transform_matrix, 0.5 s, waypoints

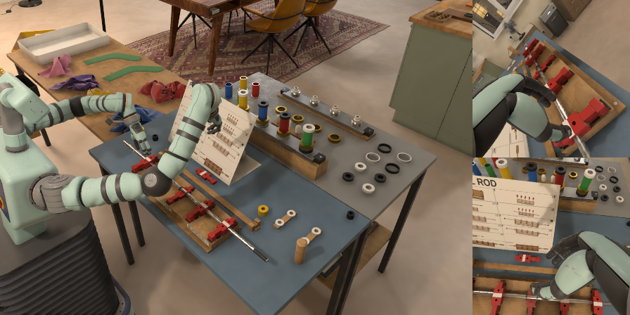R 562 -345 320, -23 59 -77, 82 -31 -48, 42, tips 12 12 104, 18 67 105, 3 67 105. L 463 -64 112, 1 1 -100, 0 100 1, 43, tips 13 -12 104, 18 -67 105, 3 -67 105. Base. Camera -107 -1212 1089, 53 56 -64, 73 -69 0
right matrix: 0.528 0.818 -0.229 0.562 0.742 -0.312 0.594 -0.345 0.414 -0.483 -0.771 0.320; gripper: 0.042; thumb: 0.012 0.012 0.104; index: 0.018 0.067 0.105; middle: 0.003 0.067 0.105
left matrix: -1.000 -0.003 0.013 0.463 -0.003 1.000 0.005 -0.064 -0.013 0.005 -1.000 0.112; gripper: 0.043; thumb: 0.013 -0.012 0.104; index: 0.018 -0.067 0.105; middle: 0.003 -0.067 0.105
base: 0.000 0.000 0.000

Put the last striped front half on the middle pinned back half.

right matrix: 0.528 0.817 -0.229 0.563 0.742 -0.313 0.593 -0.344 0.413 -0.484 -0.772 0.319; gripper: 0.043; thumb: 0.013 0.012 0.104
left matrix: -1.000 -0.003 0.012 0.464 -0.003 1.000 0.005 -0.064 -0.012 0.005 -1.000 0.112; thumb: 0.013 -0.011 0.104; index: 0.018 -0.066 0.105; middle: 0.003 -0.066 0.105
base: 0.061 -0.015 0.000
